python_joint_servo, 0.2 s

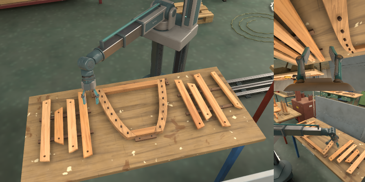R joints 0 92 158 158 15 -75 -35, 892 57 103, 29 25 -92, -55 83 6, 60. Torso joints 599. Base. Camera 1467 807 1156, -55 -41 -73, -59 81 0
arm.servo_j([0.001, 1.602, 0.158, 0.158, 0.267, -1.307, -0.609])
arm.gripper.move(0.060)
torso.move(0.599)
base.move(0.000, 0.000, 0.000)

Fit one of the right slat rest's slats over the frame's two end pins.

arm.servo_j([0.033, 1.577, 0.178, 0.178, 0.388, -1.267, -0.868])
